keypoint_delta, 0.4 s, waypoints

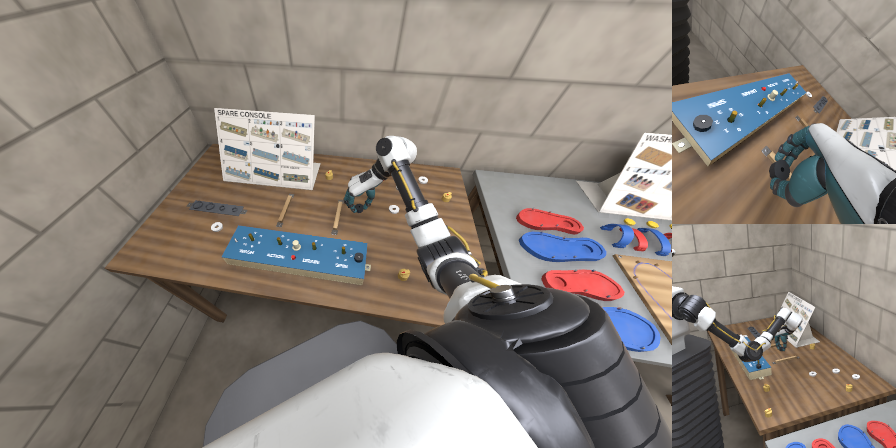R 77 567 507, 0 100 0, -99 0 -13, 22, tips 15 27 125, 24 63 126, 6 63 126, -10 43 56, -22 42 51. Base. Head -25 52. Camera 704, 0 79 61, 100 0 0

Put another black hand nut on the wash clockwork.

R500500499485499499514499503t501515496i499492498m500493497r500500500l501499501 B517592632 E501500
